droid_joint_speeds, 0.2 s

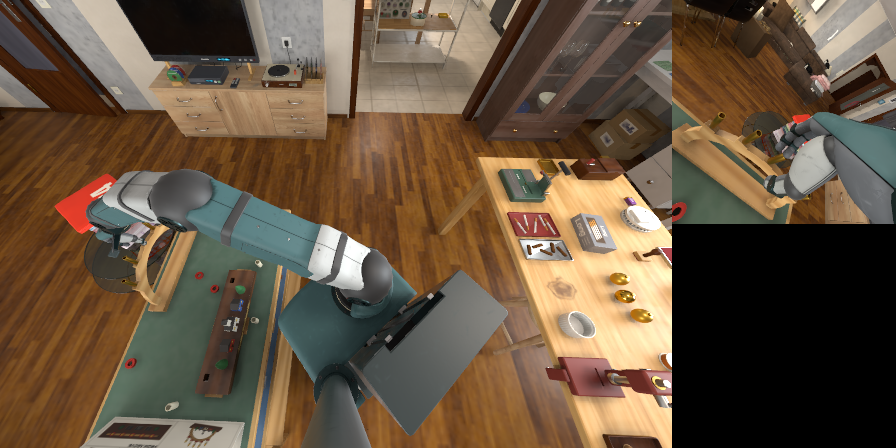R joints -36 56 67 20 -12, 646 442 1050, 9 -9 -99, 70 72 0, 38, tips 15 20 124, 24 73 125, 7 73 125. Torso joints 777. Base. Camera -9 131 1711, 38 -31 -87, -63 -77 0

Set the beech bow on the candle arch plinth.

[0.00, 0.23, -0.51, 0.26, -0.20, 0.60, 0.000, 0.000, 0.000, 0.000, 0.000, 0.000, 0.000, 0.000, 0.000, 0.000, 0.000, 0.000, 0.00]
